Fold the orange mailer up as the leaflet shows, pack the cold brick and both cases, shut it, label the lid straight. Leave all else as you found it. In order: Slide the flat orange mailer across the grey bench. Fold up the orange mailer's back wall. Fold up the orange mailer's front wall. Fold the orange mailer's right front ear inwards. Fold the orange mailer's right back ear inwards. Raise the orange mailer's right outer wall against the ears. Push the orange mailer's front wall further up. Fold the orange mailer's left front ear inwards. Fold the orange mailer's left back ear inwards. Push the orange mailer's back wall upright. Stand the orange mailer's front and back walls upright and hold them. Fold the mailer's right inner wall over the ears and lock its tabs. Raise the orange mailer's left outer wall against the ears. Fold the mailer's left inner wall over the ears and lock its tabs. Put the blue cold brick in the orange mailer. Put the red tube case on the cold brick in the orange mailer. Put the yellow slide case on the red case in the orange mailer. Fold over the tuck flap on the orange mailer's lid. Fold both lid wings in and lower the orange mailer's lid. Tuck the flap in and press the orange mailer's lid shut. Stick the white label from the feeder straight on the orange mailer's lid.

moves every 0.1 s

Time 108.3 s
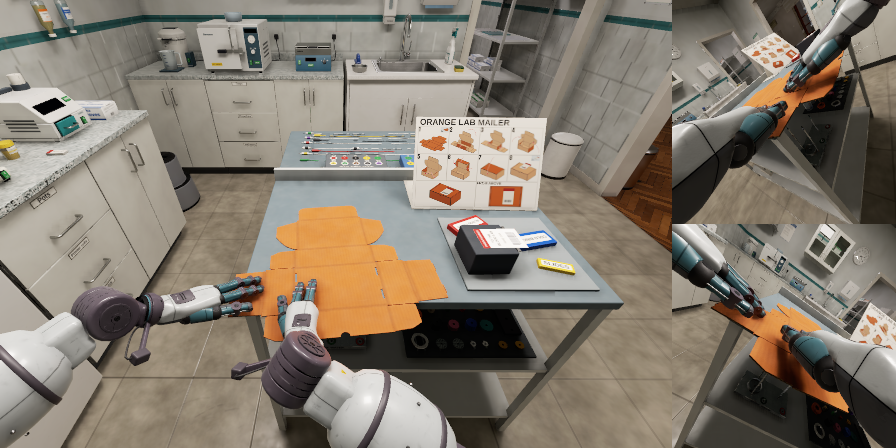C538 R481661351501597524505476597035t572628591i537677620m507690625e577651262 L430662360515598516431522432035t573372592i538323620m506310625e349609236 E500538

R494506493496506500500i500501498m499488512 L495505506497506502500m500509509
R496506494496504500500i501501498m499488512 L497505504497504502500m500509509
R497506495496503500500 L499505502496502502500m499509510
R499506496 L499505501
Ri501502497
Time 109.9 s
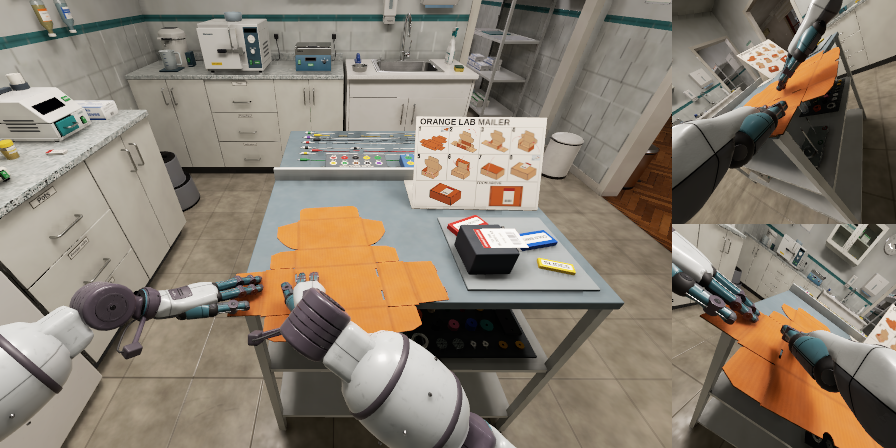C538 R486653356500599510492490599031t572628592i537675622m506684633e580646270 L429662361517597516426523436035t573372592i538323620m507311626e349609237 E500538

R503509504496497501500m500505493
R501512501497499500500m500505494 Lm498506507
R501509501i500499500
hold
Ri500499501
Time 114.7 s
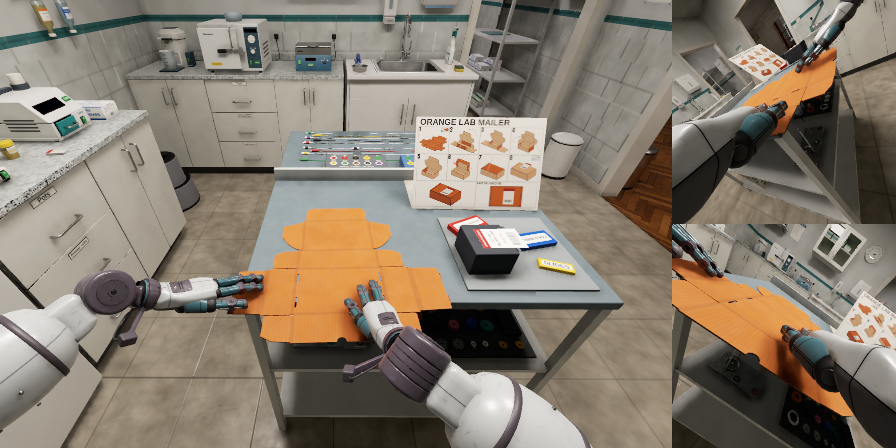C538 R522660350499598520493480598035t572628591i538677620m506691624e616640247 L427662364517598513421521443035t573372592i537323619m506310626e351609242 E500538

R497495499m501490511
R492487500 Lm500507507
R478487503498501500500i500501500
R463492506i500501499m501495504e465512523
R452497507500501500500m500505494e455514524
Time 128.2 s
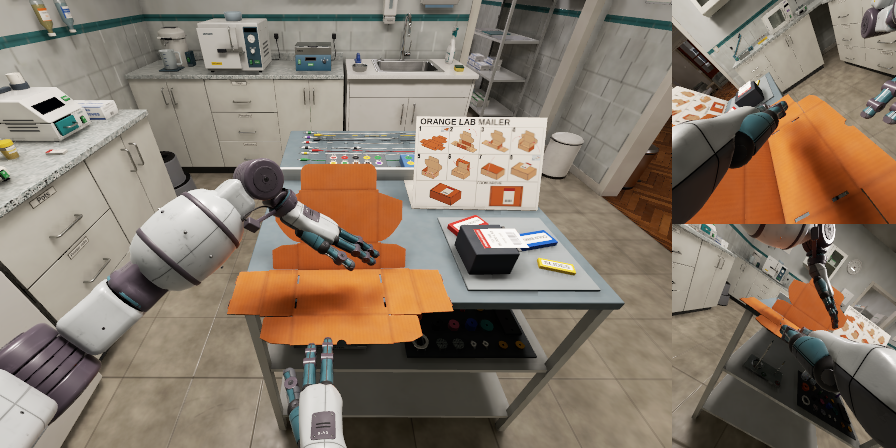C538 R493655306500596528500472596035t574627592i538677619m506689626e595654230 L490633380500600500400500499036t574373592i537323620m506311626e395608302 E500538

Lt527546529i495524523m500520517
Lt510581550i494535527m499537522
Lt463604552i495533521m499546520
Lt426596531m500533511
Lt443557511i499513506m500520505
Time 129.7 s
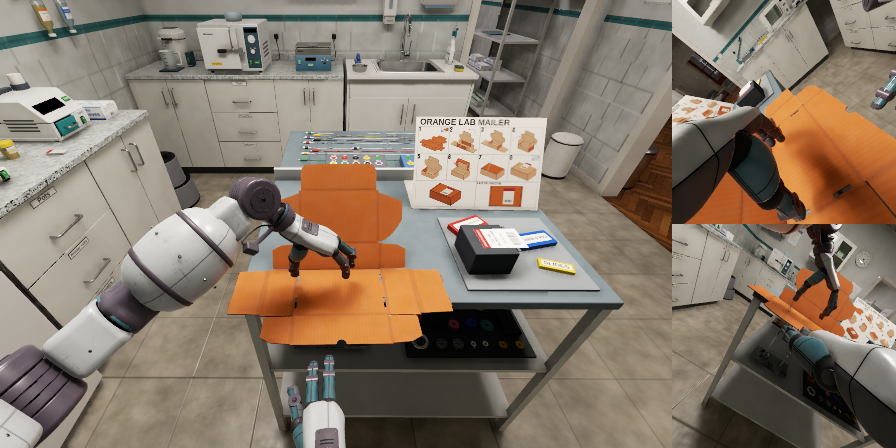C538 R494665302500597523498477597035t572628592i538677619m506689626e599653226 L490639381503599516400503499104t522504653i530381655m506378654e392612296 E500538

R500516506497500500500 L501515500509500499500t500494501i500504501m500502500
R500509514497500500500 L500517500506500499500t499500500i500499500m500502500
R500500521 L500518500504500499500t500501500
R500494524498500500500 L500520500
R500491521e495500520 L500519500
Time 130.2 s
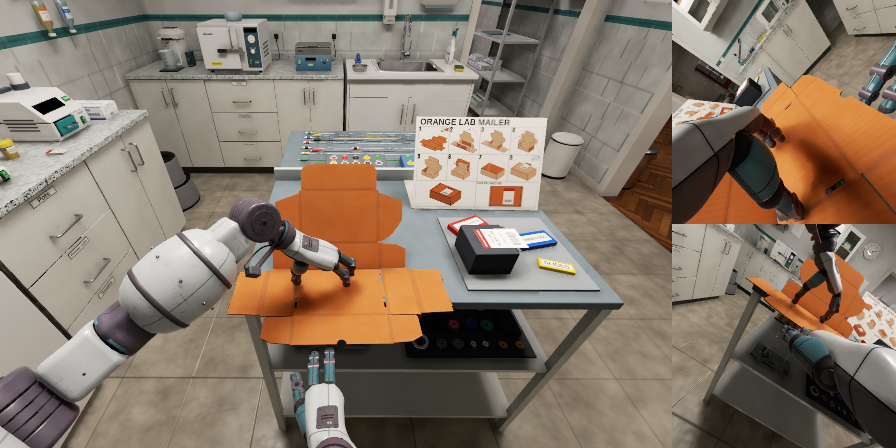C538 R494667311500598518498482598035t572628592i538677619m506689626e597653231 L491646381503597525400503499103t520504653i530381655m506380654e390617291 E500538

R500484514e495499518 L499514501
R500479508 L498514502499500499500t502499500
R499475509 Lt503499500i500501500
R499476511 Lt503496501i500504501m500502500
R499477513500500500500i500499502 Lt503492502i500506501m500503500
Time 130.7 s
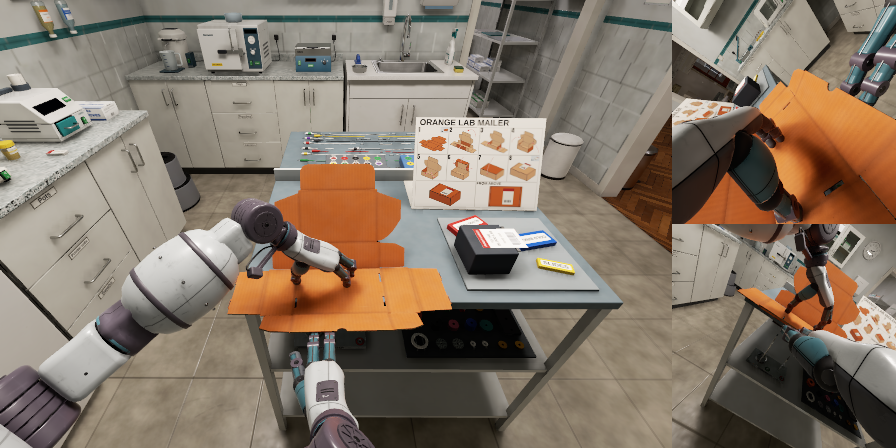C538 R494657315500598518498482598033t572628592i538677619m506686630e594653239 L491647382502597525400502499104t518505653i529380654m506381654e390617292 E500538

R499479515i500500501m501505495e492499520 Lt503493501i500505501
R500482518 Lt503494501m500501500
R500485521i500501499m501506493 Li501504501
R499488523m501506493 Lt504495501m500499500
R499491524m501507492 Lt504496501i501503501
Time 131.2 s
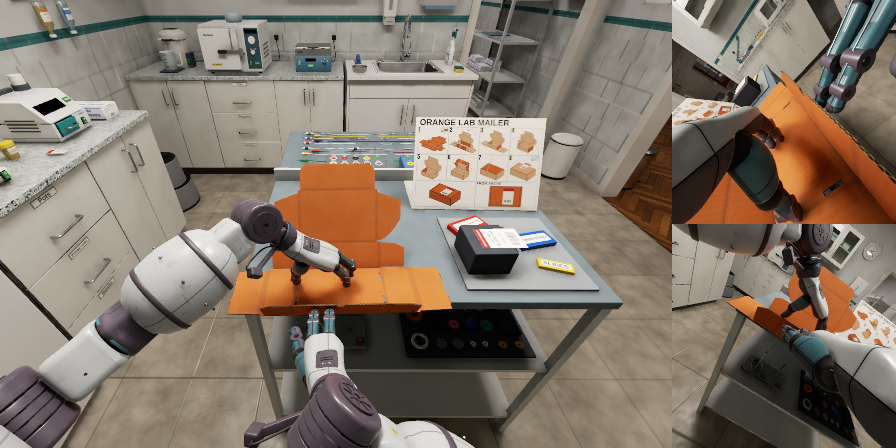C538 R494649323499599517499483599033t572628592i538677619m506686630e589653248 L490647382502597525400502499103t518504653i529380655m506383654e390617292 E500538

R500495524m501508490 Lt504497501
R500499524e499496514 Lt504498501i501502500m500499500
R500502523m501508490e501495513
R500504522 Lt504497501
R500507519 Li501503501
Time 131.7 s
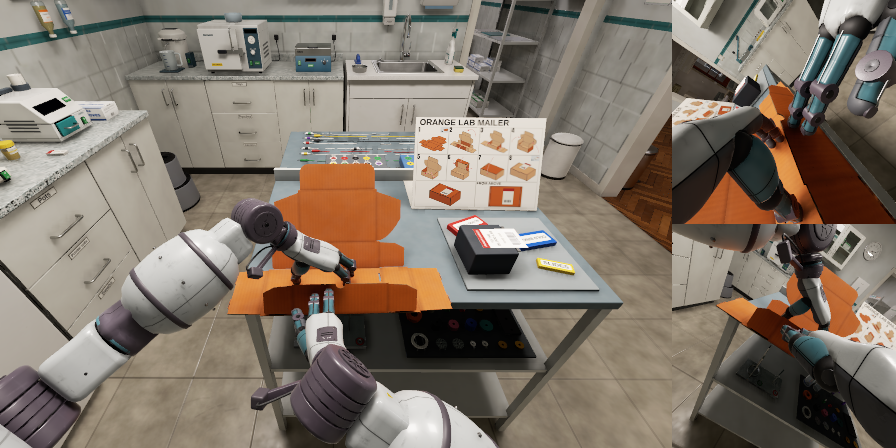C538 R494649334500599517498483598036t572628592i538678619m507691623e588651254 L491647382502597525400502499103t518505653i529380654m506381654e390617292 E500538

R499508518
R499509517m500503496
R500510514 Lt504495501m500501500
R500508509m499501499 Lt504494501i501504500
hold
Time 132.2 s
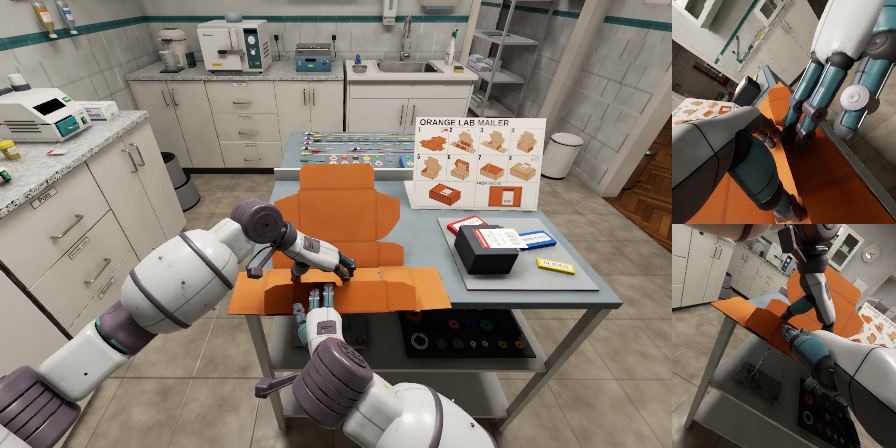C538 R493651339500598519499481598037t572628592i538678619m507693621e588651255 L490647382502597525400502499103t518504653i528380654m506382654e390617292 E500538

R501504505m499500500 L499512501
R501502503m499499502 Lt504496501i501503501
R501496493m499498503
R501490482e500501498 Lt504497501m500499500
R504485475m499497503e501501497 Li501502501
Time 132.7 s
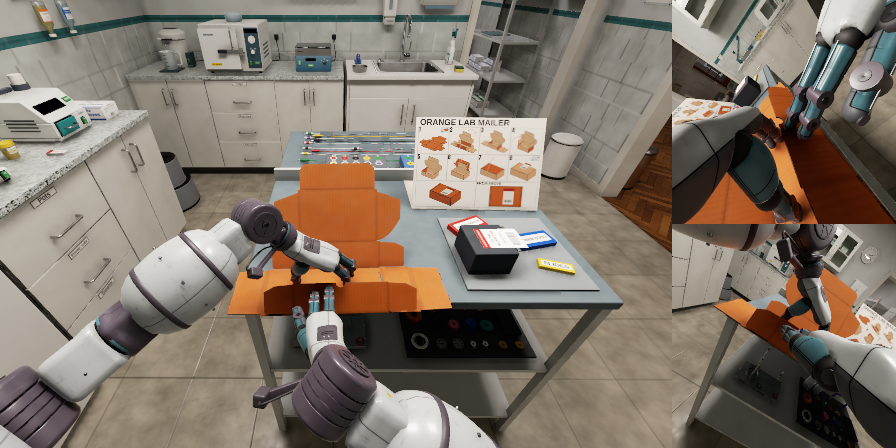C538 R494648334499598519498481598036t572628592i538678619m506692623e589651253 L491647382502597525400502499103t517505653i528380654m506382655e390617291 E500538

R506482473m500497503e502501496
R510480474 Lt504498501
R514478478498500501500 Lt504496501
R521480487498500503500 Lt504495501i501503500m500501500
R529482498497500506500 Lt504494501i501504500
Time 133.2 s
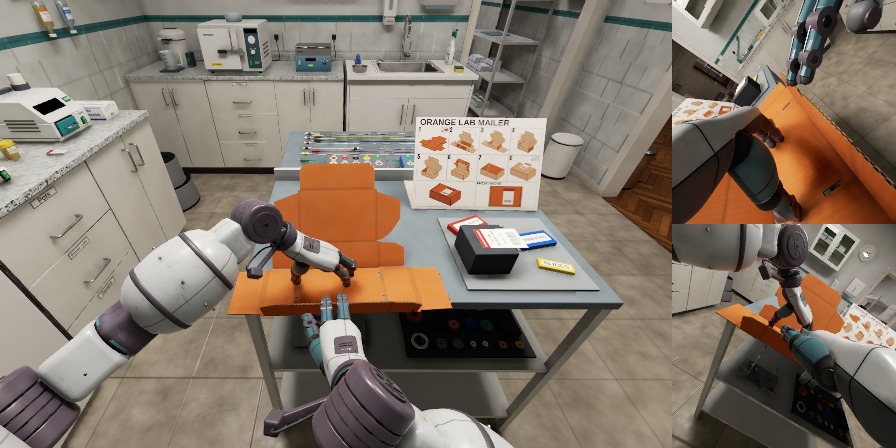C538 R502637323496598518499482598035t572628592i538678619m506689626e593651250 L491647382502597525400502499103t517504653i528380655m506382654e390617291 E500538

R539487515496499510500e540486488
R547491528495499514500e551480485 Lt504495501i501503501
R552493537495499516500 Lt504496501
R553494540495499518500 Li501502501m500499500
R553495541496499518500 Lt504497501
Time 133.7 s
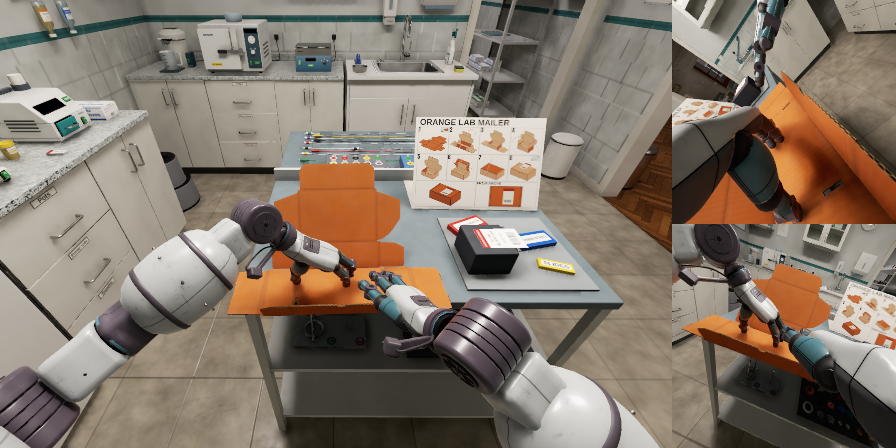C538 R526632338470595509499491600035t572628592i538678619m506690626e617641242 L490647382502597525400502499103t517505653i528380655m506382655e390617291 E500538

R554495542496499518500
R554495542496499518500 Lt504498501
R554495542496500518500
R553497542495500518500 Lt504497501
R549497539496500517500 Lt504496501i501502500
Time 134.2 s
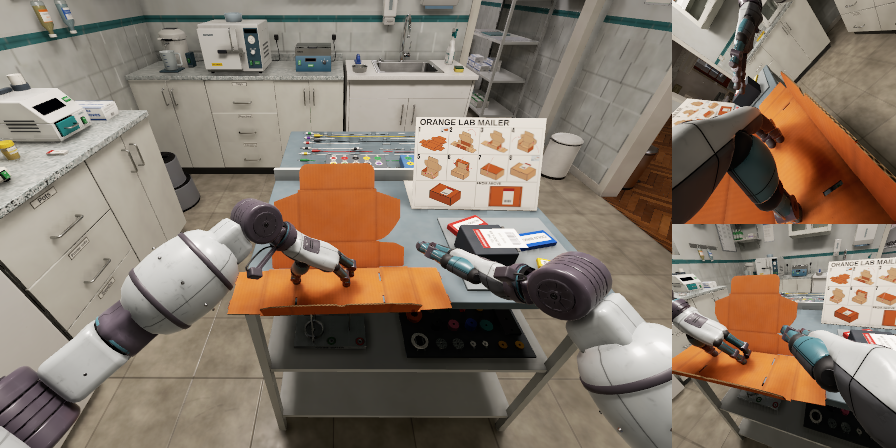C538 R553628358441581500498499600035t572628592i538678619m506690626e634629237 L491647382502597525400503499103t517505653i528381655m506381654e390617291 E500538

R531498525498500511500 Lt504494501i501503500m500501500
R511500510
Lt504494501
Lt504495501i501502500
Lt504496501m500499500
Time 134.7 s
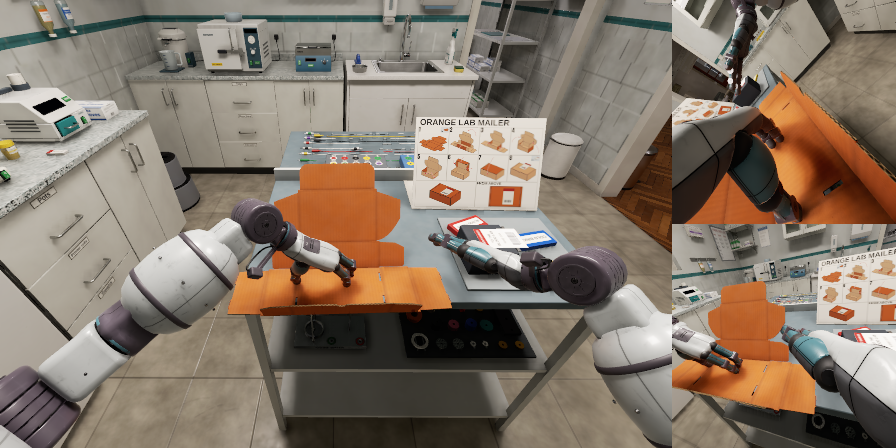C538 R558627362436577499498499600035t572628592i538678619m506690626e635627237 L491647382502597525400502499103t517505652i528380654m506382655e390617291 E500538

Lt504497501i501502501
R499503502
R499504503 Lt504497501
R499504503
hold
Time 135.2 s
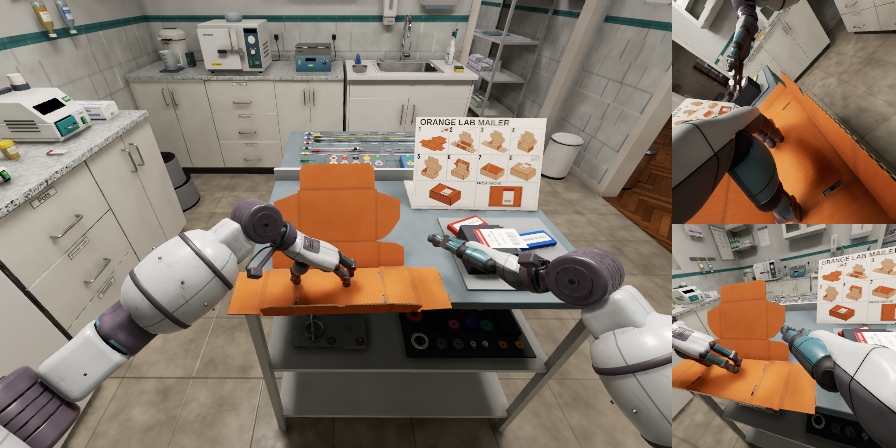C538 R558628362436577499498499600035t572628592i538678619m506690626e635628237 L491647382502597525400502499103t518505652i528381655m506381654e390617291 E500538

Li501501500
Lt504498501
Ri500499501
Rt513491505i499494507m500497503
Rt528461524i497485515m500484514
Rt517425546i494468526m500467522
Rt475399554i494466524m500451523
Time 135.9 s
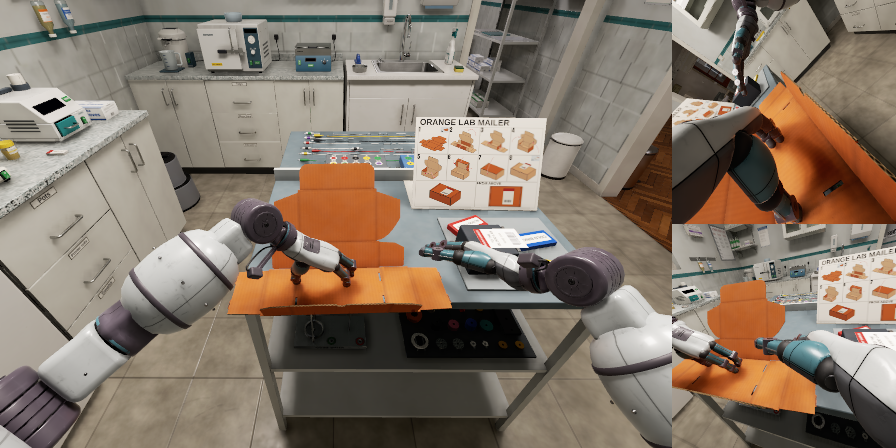C538 R557628362436577499498499600064t597574628i533654641m506663645e635628237 L491647382502597525400502499103t517505653i528381654m506381654e390617291 E500538

Rt429398536i496470517m500463512
Rt438435515i498482508m500476505
Rt459470500
Rt486487497
Rt492493498
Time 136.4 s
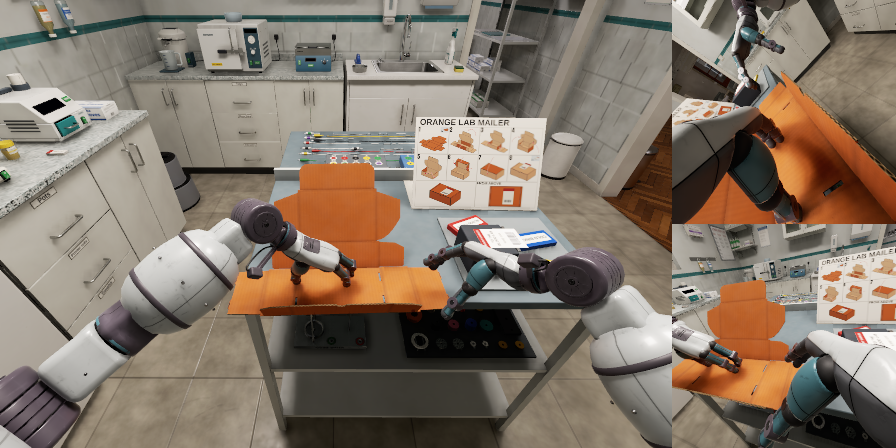C538 R557628362436577499498499600119t524489653i530630653m506630654e635628237 L491647382502597525400502499103t517505653i528381654m506381654e390617291 E500538

hold
Rt498501500i500497501m499498500
R498508505t499505501i500492501m499495500
R496517510t500508501i500489501m500492500
R495522514499499500500t500510501i500489501m500490501
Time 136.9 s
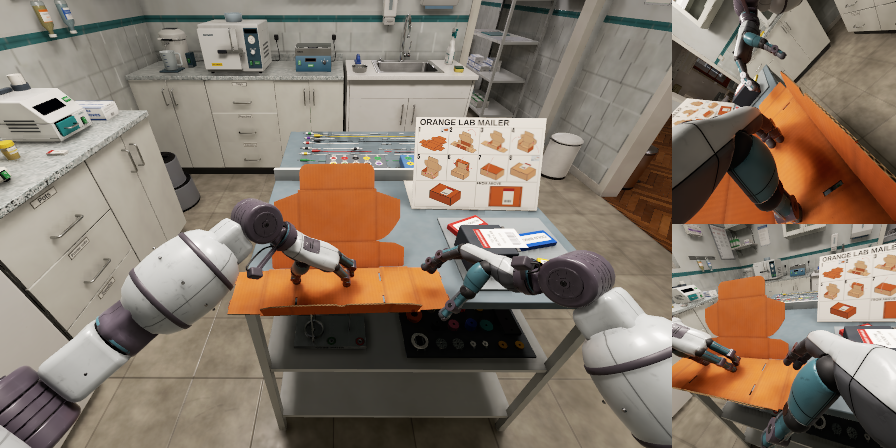C538 R557632365436577499498500600107t522494653i530619655m506624654e634629238 L491647382502597525400502499103t517505653i528381654m506381654e390617291 E500538

R495523515t500510500i500490500m500489500
R492521513500499500500t500510500i500489500m500489500
R488518509t500510500i500490500m500489500
R483513506t500511500i500490500m500490500
R480508504t500511500i500490500m500489500
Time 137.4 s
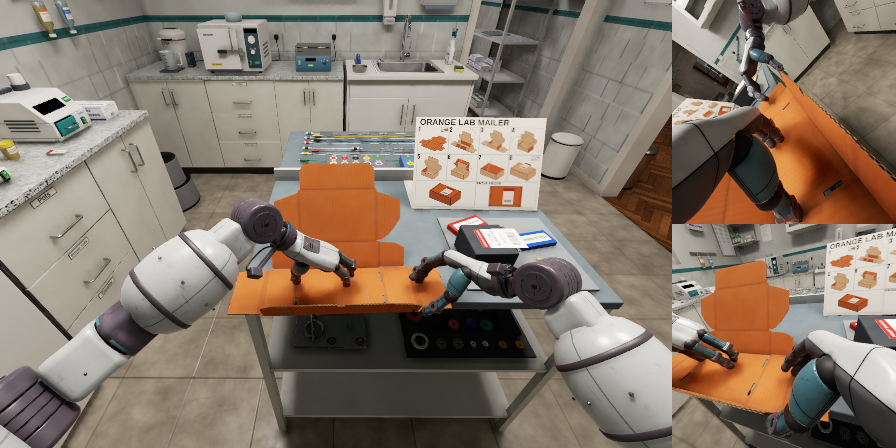C538 R552640369436577498497500600077t522508653i530604655m506608654e628632241 L491647382502597525400502499104t517505653i528381654m506381654e390617291 E500538

R482504507500500500500t500511500i500489500m500489500
R488501512t500497500i500489500m500489500
R493497518i500489500m500489500
R493497521i500490500m500490500
R491495522i500490500m500490500 Lt504497501
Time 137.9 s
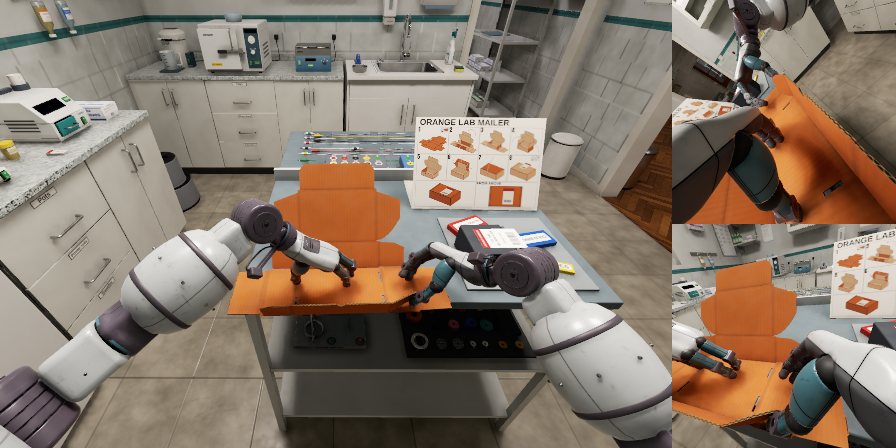C538 R545639376436576498496500600059t520508653i530585655m506588654e623634249 L491647382502597525400502499104t517505653i528381654m506381654e390617291 E500538

R488495521i500489500m500489500
R483495518i500494500m500489500
R479495514i500495500m500495500
R477496509m500496500
R476497503t501509500i500495498m500499499
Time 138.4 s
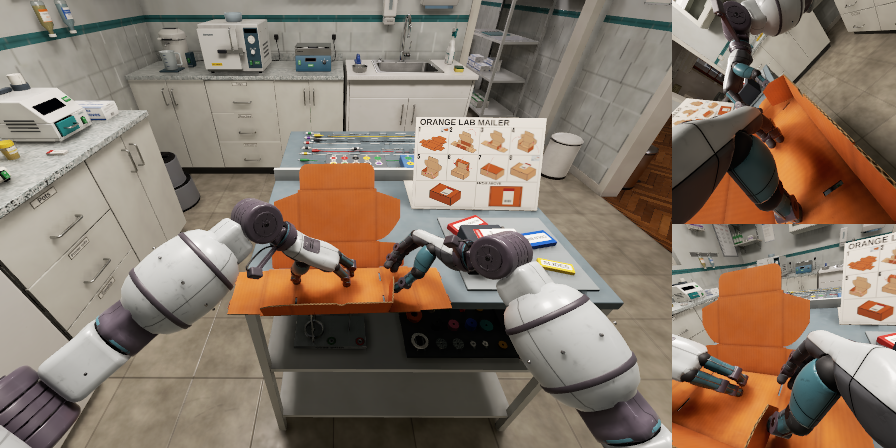C538 R535636383436577498496500600048t520508653i530576655m506577654e616635259 L491647382502597525400502499103t517505653i528381654m506381654e390617291 E500538

R477498498t502520499i500489496m500495498
R479500494t503531496i500484494m500491497
R481503491t503532494i500485494m500490497
R484503490t502523495
R489503493t501513497i500497499
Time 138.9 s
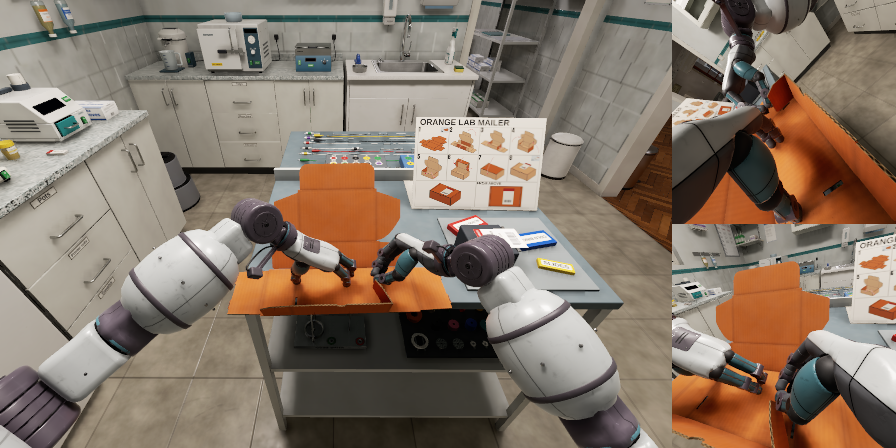C538 R525636378436577498497500600000t522544649i530559648m506566651e612638259 L491647382502597525400502499103t517505653i528380654m506381654e390617291 E500538

Rt501505499i499501501m500501500
R513503504t499483505i500516506m500509504
R533503509t499492504m500509504e514493495
R545504513t499498503
R545505517t500508500i500499500m500500499 Lt504497501
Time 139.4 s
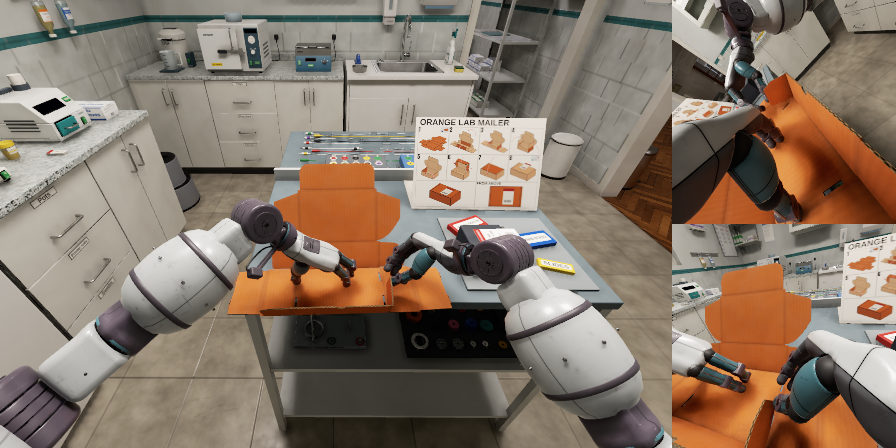C538 R538637381436577498497500600016t521538653i530575655m506575654e616636257 L490647382502597525400502499103t517505653i528380654m506381654e390617291 E500538

R541507521t500503500i500501500m500501500
R536509525t500501500i500501500 Li501502501
R529509529 Lt504496501
R522508532
R513507534 Lt504494501i501503500m500501500
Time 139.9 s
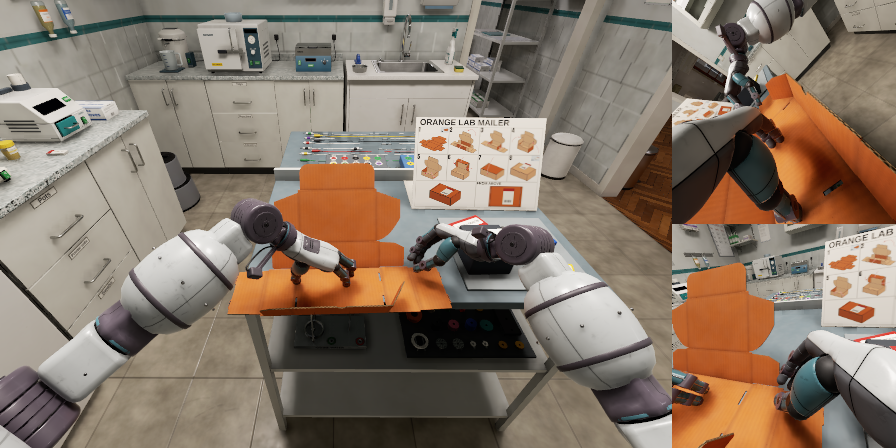C538 R554640395435576497496500600014t522541653i530575654m506575654e620631262 L491647382502597525400502499103t517505653i528381655m506381654e390617291 E500538

R504506534 Lt504493501i501504500
R495505528
R487505519 Lt504495501i501503501
R483505508
R482504499 Lt504496501i501502501m500499500
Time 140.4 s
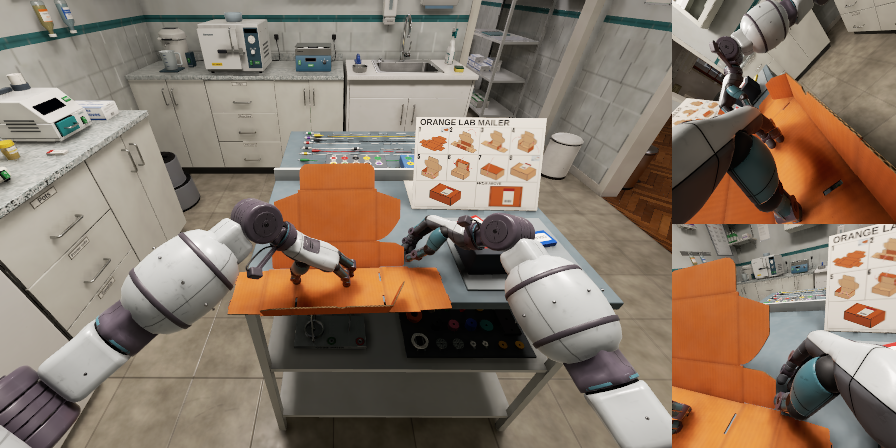C538 R550642404435576498496500600014t522541653i530575654m506575654e614630272 L491647382502597525400502499103t518505653i528380655m506382655e390617291 E500538

R487503490 Lt504497501
R494500485
R496497481
R495494479 Li501501500
R491493479 Lt504497501
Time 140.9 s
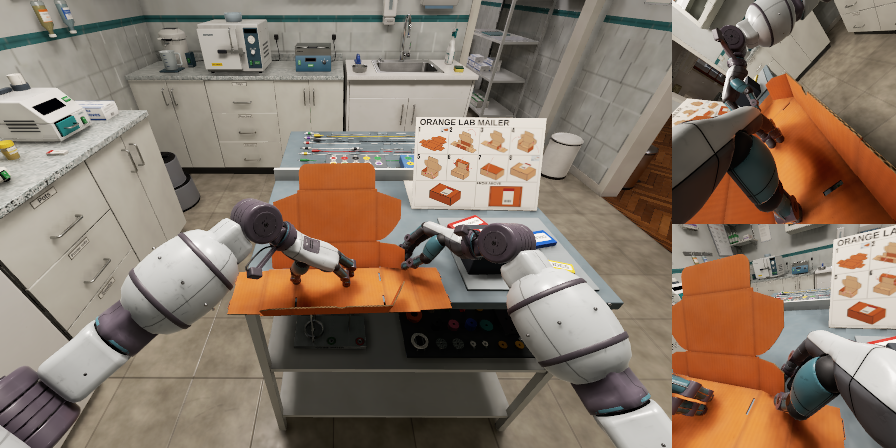C538 R546640395436577498497500600014t522541653i530576655m506575654e615632266 L490647382502597525400503499104t517505653i528381655m506381655e390617291 E500538

R488492481
R483492485
R479493489
R477495494i500498500 Lt504498501
R477497498
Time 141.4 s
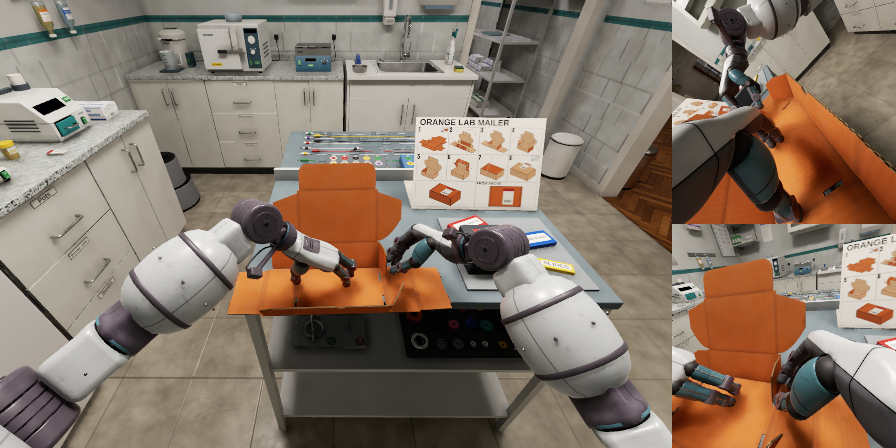C538 R536636388436577498497500600014t522541653i530575655m506575654e615634263 L491647382502597525400502499104t517505653i528381655m506381655e390617291 E500538

R478500502
R480502505 Lt504497501
R482503507 Lt504496501i501502500
R483504509
R488504507i500501500
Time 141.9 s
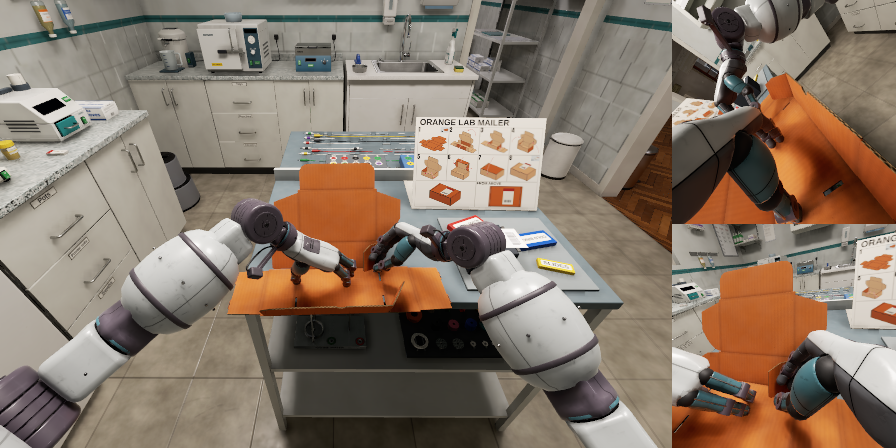C538 R526637390436576498497500600013t522541653i530574655m506575654e609636267 L491647382502597525400502499104t517505653i528380654m506381655e390617291 E500538

R496503504
R514503498 Lt504497501i501502501
R535503493i500502500 Li501501501
R547502490
R548502489 Li501502500
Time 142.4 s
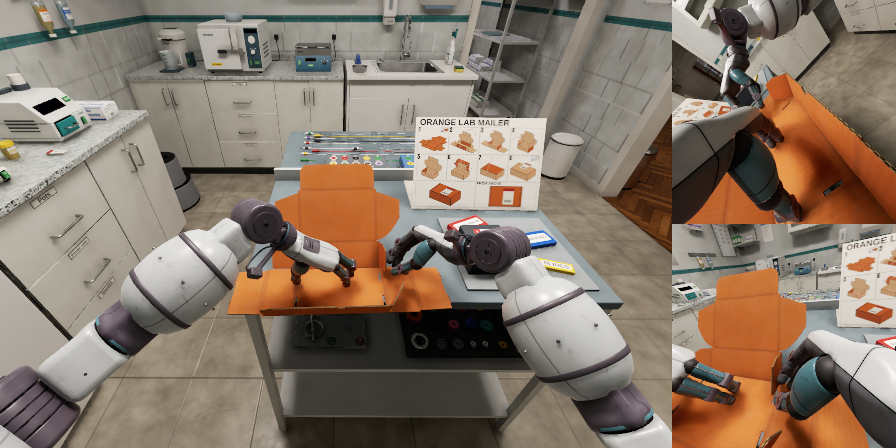C538 R540637387436577498497500600014t522541653i530576654m506575654e615634262 L490647382502597525400502499103t517505653i528381655m506381655e390617291 E500538

R544501489 Lt504495501i501503500
R541500489i500499500 Lt504494501m500501500
R529499493 Lt504495501
Lt504496501i501502501
R501501501 Lm500499500
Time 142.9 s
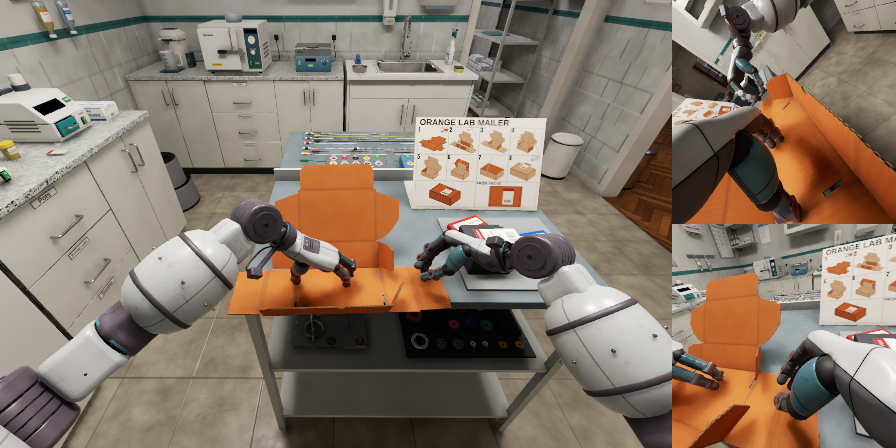C538 R555636382436576498497500600014t522541653i530575654m506575654e626630253 L490647382502597525400502499103t517505653i528380654m506382654e390617291 E500538

Lt504497501
Li501501500
hold
hold
R500501502
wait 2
R502501492513492494500t500499500i500502500m500501500
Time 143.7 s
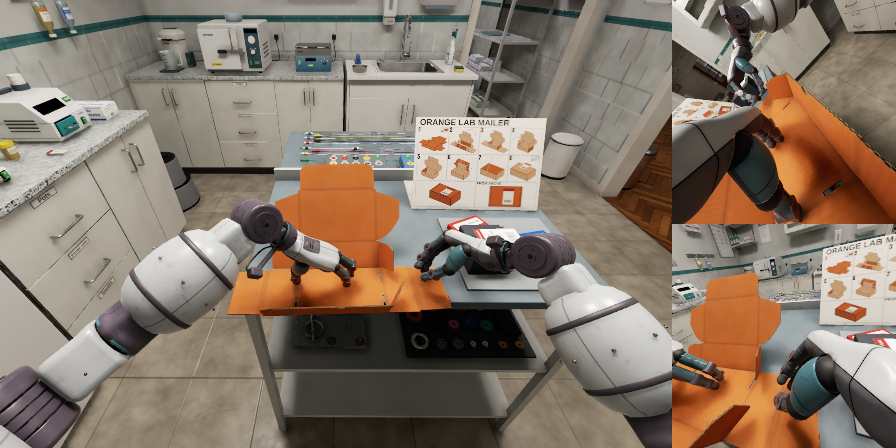C538 R555636382436577499495498600014t522541653i530575654m506575654e626630253 L491647382502597525400502499104t517505653i528380654m506381654e390617291 E500538

R503501481526485489500t500495500i500505500m500505500 Lt504498501
R505501475532482486500t500492500i500508500m500508500
R505501475532481486500t500490500i500510500m500510500e517497460
R504502476532481487500t500489500i500511500m500511500 Lt504497501
R504504477531482487500t500489500i500511500m500511500e520489465 Lt504495501i501502501
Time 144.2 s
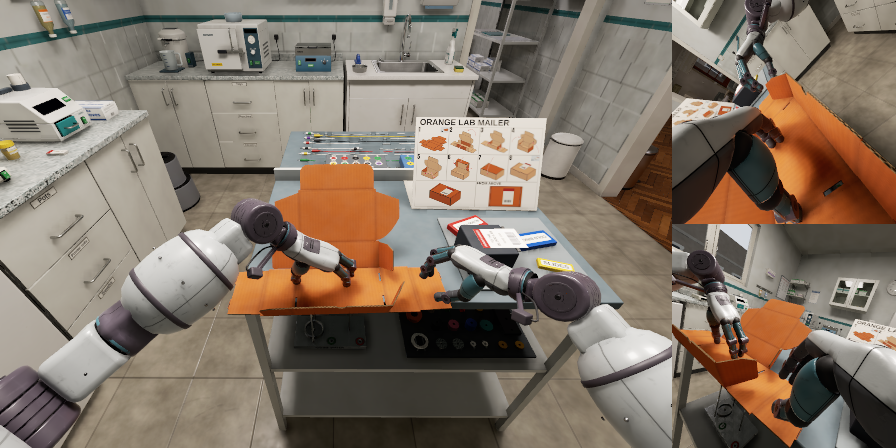C538 R558636370453584528458451576040t521528653i530589654m506589654e634629235 L491647382502597525400502499104t517505653i528381654m506381654e390617291 E500538

R504505478529483487500t500489500i500511500m500511500e519487470 Lm500501500
R505507480527484486500t500489500i500511500m500511500e510494472
R504510481527486484500t500490500i500509500m500509500 Lt504495501i501503500
R503514482527488481500t500494500m500505500
R503518484526490479500 Lt504495501
